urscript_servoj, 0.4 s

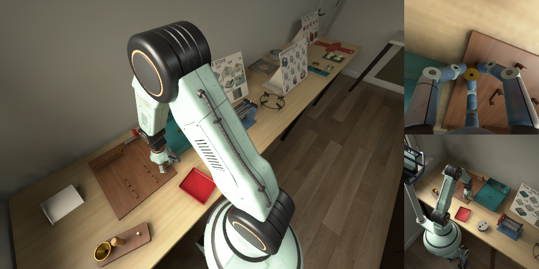R joints -6 31 121 -1 24 -72, 406 47 27, -1 0 -100, 18 98 0, 22, tips 0 -19 145, 17 9 145, -16 10 145. Torso joints 313. Base. Camera 25 158 700, 46 -43 -78, -69 -73 0
servoj([-0.1114, 0.5445, 2.1102, -0.0221, 0.4106, -1.2617])
rq_move(216)
set_thumb([0.000, -0.019, 0.145])
set_index([0.017, 0.009, 0.145])
set_middle([-0.016, 0.010, 0.145])
set_torso([0.313])
set_base([0.000, 0.000, 0.0000])

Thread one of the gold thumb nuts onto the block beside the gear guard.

servoj([-0.1120, 0.4820, 2.1118, -0.0195, 0.4716, -1.2640])
rq_move(242)
set_thumb([0.000, -0.011, 0.142])
set_index([0.007, 0.004, 0.140])
set_middle([-0.007, 0.004, 0.140])
